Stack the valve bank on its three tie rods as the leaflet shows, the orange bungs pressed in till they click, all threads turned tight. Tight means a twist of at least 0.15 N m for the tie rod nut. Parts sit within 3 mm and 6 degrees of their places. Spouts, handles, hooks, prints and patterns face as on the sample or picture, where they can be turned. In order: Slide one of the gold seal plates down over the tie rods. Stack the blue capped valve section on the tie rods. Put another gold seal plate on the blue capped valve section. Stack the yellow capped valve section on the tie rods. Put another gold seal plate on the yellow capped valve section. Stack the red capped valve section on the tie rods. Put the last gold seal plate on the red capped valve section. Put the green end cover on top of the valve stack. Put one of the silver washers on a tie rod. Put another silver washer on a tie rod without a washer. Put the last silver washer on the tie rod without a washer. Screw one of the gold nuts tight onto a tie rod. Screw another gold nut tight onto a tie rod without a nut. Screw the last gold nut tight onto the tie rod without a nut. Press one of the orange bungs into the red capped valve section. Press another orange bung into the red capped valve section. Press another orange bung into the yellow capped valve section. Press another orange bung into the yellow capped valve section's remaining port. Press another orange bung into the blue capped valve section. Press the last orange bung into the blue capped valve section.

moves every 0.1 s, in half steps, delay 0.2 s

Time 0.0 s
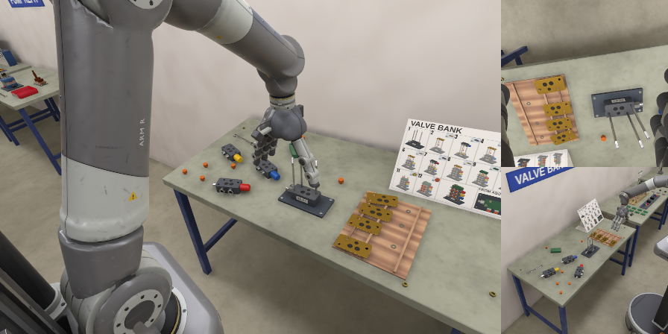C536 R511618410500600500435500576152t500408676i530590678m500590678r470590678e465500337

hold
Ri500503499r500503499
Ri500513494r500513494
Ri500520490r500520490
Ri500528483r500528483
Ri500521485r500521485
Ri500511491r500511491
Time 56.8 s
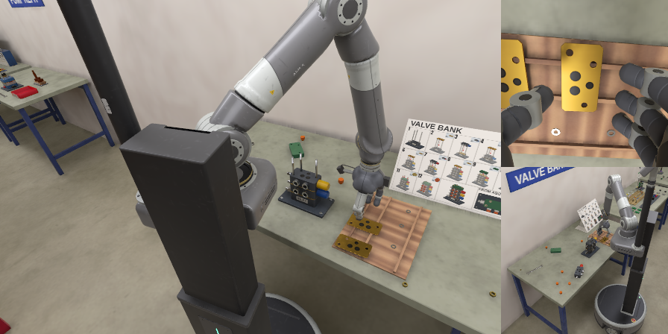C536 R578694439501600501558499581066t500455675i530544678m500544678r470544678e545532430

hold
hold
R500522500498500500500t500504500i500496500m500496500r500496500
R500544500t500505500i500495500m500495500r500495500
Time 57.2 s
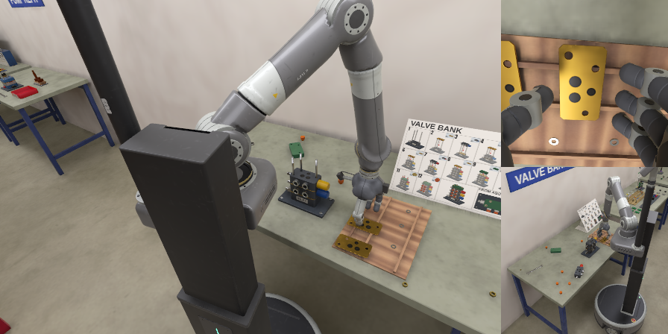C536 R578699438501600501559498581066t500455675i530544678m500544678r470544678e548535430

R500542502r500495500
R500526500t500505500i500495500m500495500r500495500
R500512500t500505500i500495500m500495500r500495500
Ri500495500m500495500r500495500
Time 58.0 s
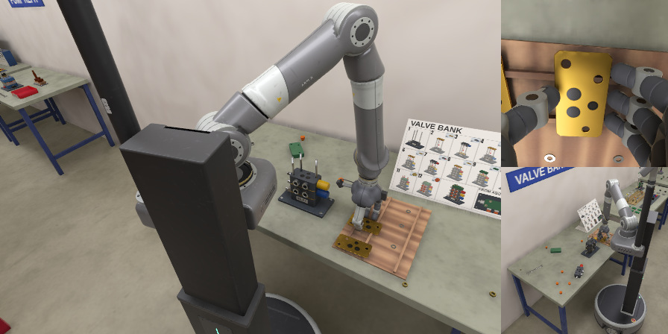C536 R578707439501600500559499581049t500462676i530534678m500534678r470535678e552543432

Ri500495500m500495500r500495500
Rt500505500i500495500m500495500r500495500
Rt500505500i500495500m500495500r500495500
Ri500495500m500495500r500500499
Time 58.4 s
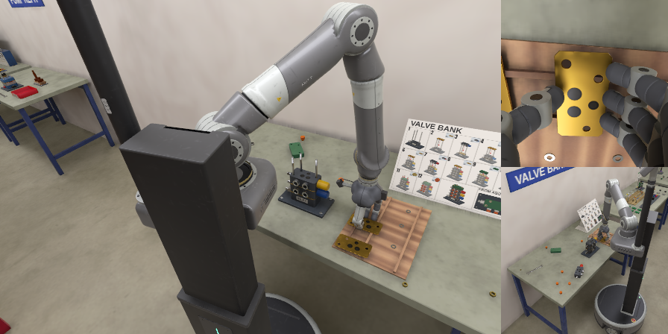C536 R578707439501600501559499581039t500467676i530529678m500529678r470529678e552542432

Rt500501500i500495500m500499500r500501500
Ri500499500r500499500
Rt500505499i500498499m500497499r500497500
Rt500510497i500495498m500495498r500494498
Rt500514496i500493498m500493498r500493498
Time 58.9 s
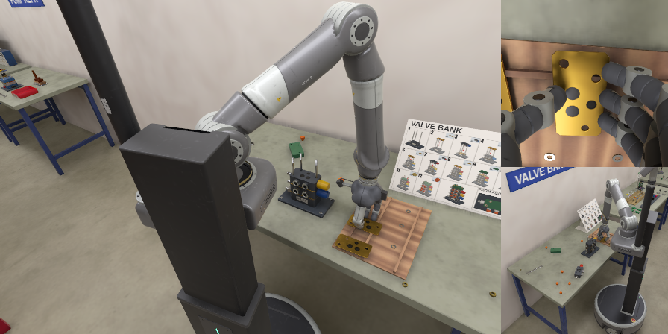C536 R578707439501600501559499581034t500468676i530526678m500526678r470527678e552542432

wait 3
R500494500
R500484500
R498466500
R496448502
R490422508
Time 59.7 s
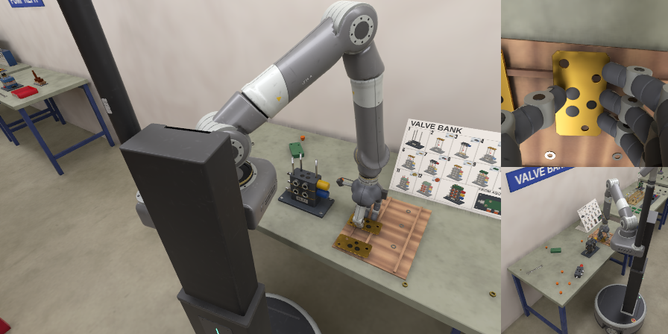C536 R578705439501600501559499581034t500469676i530526678m500526678r470526678e551541432

R482400516
R470388525
R463388531
R457392537498502502500
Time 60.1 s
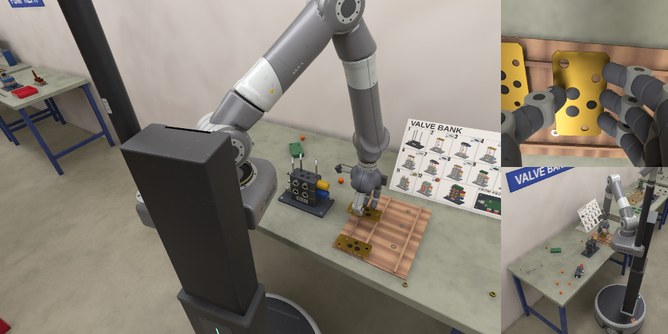C536 R576689440502600501559498581034t500469676i530526678m500526678r470526678e541527431

R453396543
R445402549
R439408555
R433418561500502502500
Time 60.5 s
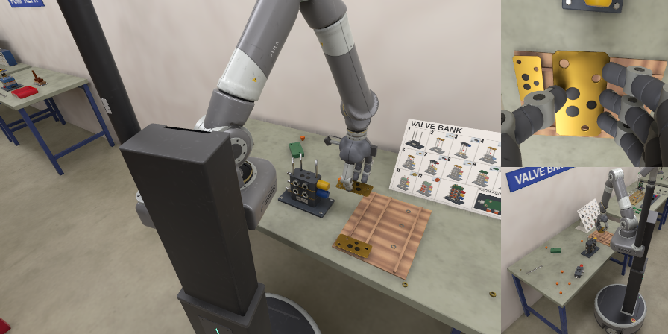C536 R567665448502600500559499580034t500469676i530526678m500526678r470526678e519510431

R425432567
R417454573
R413478578
R415508575
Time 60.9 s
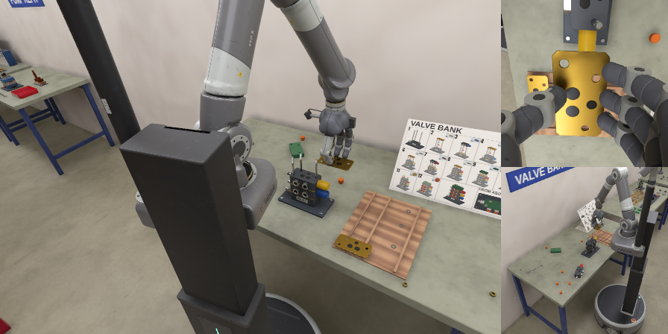C536 R552646462501600501560499580034t500469676i530526678m500526678r470526678e499500428

R425530567500502502500
R453534543
R480526518
R496514502
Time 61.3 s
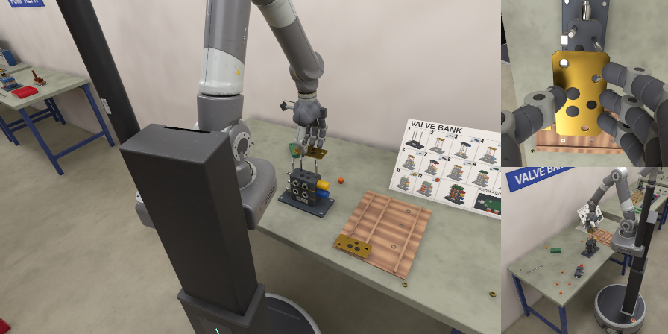C536 R534647478501600500561499580034t500469676i530526678m500526678r470526678e492500433

hold
hold
hold
R500504502500500498500
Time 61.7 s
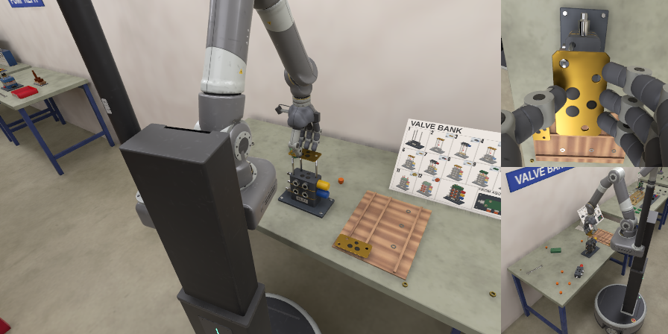C536 R531651480500600500561500579034t500469676i530526678m500526678r470526678e493501436

R500510502500502498500
R500516500
R500518500
R500518500
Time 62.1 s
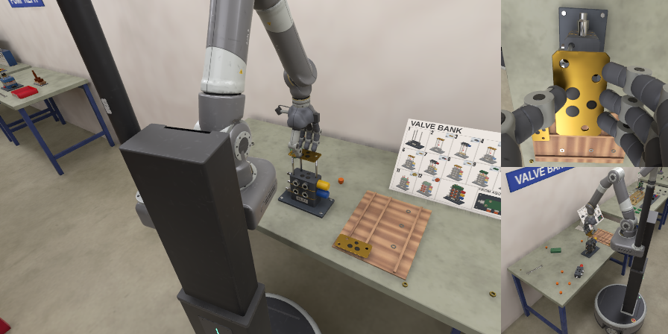C536 R531652480501600500561499579034t500469676i530526678m500526678r470526678e494502437

R500520500
R500530500
R500546500
R500562500
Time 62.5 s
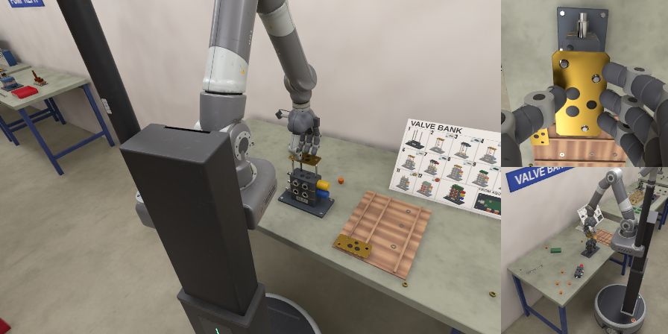C536 R531656480501600500562499579034t500469676i530526678m500526678r470526678e496503440

R500570500
R500558500
R500536500
R500518500
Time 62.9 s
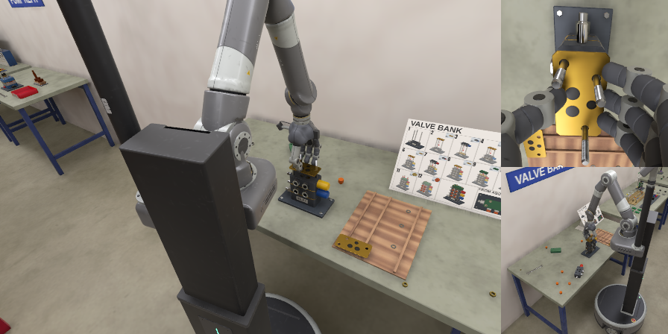C536 R531670480501600500562499579034t500469676i530526678m500526678r470526678e503510450

R500510500
hold
R500500500
hold
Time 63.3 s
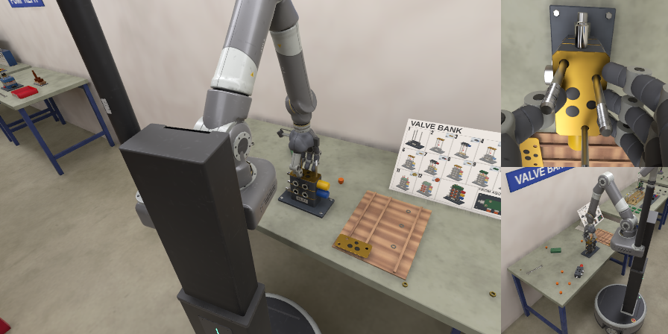C536 R531675480501600500562499579034t500469676i530526678m500526678r470526678e506514454

hold
Rt500512496i500495498m500494498r500495498
Rt500504498i500501499m500501499r500501499
Rt500495500i500509500m500508500r500508500
Rt500491500i500511500m500511500r500511500
Rt500490500
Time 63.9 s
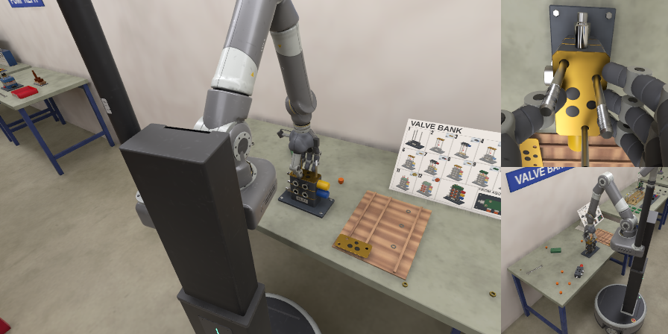C536 R531676480501600500561499579034t500469676i530526678m500527678r470527678e506514454

Rt500494500
hold
hold
hold
